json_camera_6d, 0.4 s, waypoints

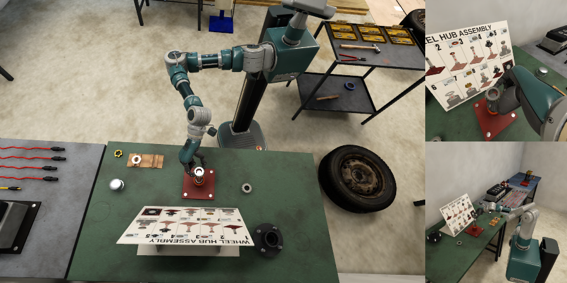R -60 118 809, 32 78 55, -77 55 -33, 25, tips 15 17 124, 15 68 125, 7 45 63, -10 43 56, -22 42 51. Base. Camera 964, 7 -45 -89
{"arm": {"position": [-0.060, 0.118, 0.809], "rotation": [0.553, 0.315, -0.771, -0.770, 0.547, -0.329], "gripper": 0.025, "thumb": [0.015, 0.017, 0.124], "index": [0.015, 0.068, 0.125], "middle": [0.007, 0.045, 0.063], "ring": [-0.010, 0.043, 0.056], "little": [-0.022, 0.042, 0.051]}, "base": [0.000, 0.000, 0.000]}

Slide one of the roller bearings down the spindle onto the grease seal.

{"arm": {"position": [-0.063, 0.138, 0.848], "rotation": [0.553, 0.314, -0.771, -0.770, 0.547, -0.330], "gripper": 0.011, "thumb": [0.016, 0.030, 0.122], "index": [0.016, 0.055, 0.122], "middle": [0.007, 0.045, 0.063], "ring": [-0.011, 0.043, 0.056], "little": [-0.022, 0.042, 0.051]}, "base": [0.000, 0.000, 0.000]}
